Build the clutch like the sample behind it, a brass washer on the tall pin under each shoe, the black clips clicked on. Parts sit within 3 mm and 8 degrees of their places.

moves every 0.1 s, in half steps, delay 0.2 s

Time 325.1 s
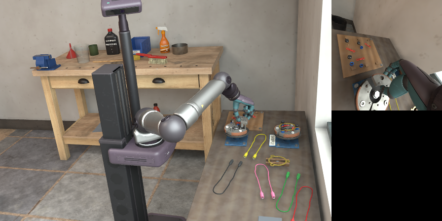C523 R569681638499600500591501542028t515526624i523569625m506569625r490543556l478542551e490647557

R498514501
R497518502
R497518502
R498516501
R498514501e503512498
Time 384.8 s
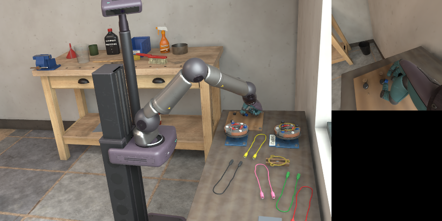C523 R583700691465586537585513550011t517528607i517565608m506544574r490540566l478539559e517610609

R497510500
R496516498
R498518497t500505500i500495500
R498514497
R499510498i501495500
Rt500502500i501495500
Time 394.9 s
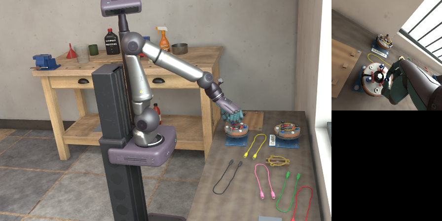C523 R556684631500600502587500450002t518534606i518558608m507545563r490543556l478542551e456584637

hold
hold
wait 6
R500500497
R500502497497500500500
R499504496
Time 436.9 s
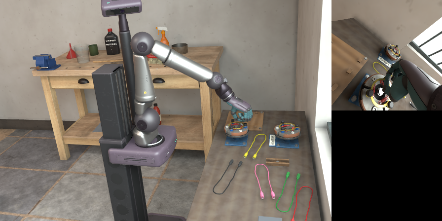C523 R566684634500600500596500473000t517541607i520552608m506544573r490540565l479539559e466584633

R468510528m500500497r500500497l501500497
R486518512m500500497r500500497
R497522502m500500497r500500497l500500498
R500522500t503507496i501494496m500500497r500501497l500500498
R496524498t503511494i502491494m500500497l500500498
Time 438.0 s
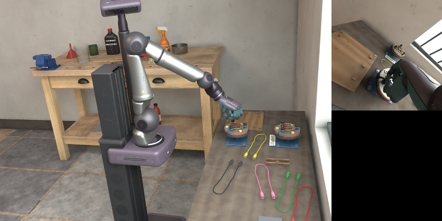C523 R559686643501600500596499474000t516541605i520550606m506545563r490542556l478541551e460584636

R497516495i502490495r500501500
R497500495t503507497i501495497m500500502r500499502l500500501
R497476495t502500500i500503500m500499504r500498507l501498505
R497448495t500482502i497520502m500498509r500498505l501497506
R499418491t498473504i496529504m500499506l501498506
R497400475t498476504r500500502
R495394455t499487502m500500504r500500502l500501503
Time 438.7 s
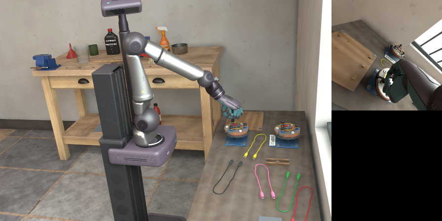C523 R558683642500600500596500473000t517538606i519556607m507544567r490541561l479539555e457584637

R494406429r500500502l500500502
R492422410r500500502l500500501
R493444407r500500502
R494460416r500500502
R496476442
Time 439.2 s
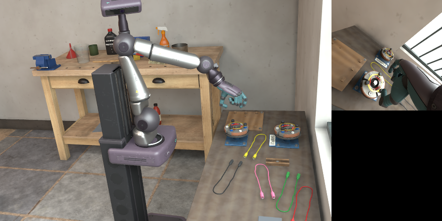C523 R558666635500600500596500473033t515514609i515580610m506543574r490541564l479539559e447585640

hold
hold
hold
R498500497
hold
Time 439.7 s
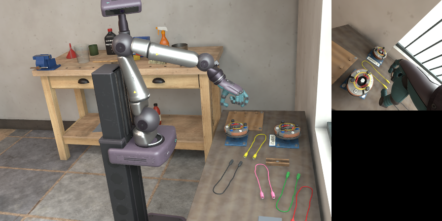C523 R557660622500600500596500473033t515514609i515580610m506543574r490541566l479539559e446585641

hold
hold
hold
hold
hold
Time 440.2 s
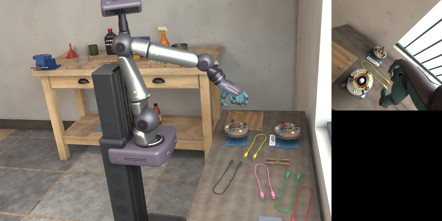C523 R557660622500600500596500473033t515514609i515580610m506543574r490541566l479539559e446585641

hold
hold
hold
hold
hold
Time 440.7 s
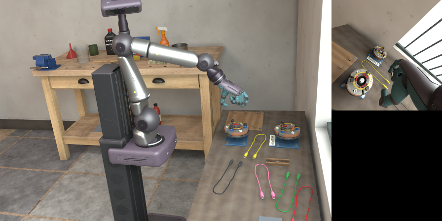C523 R557660622500600500596500473033t515514609i515580610m506543574r490541566l479539559e446585641

done
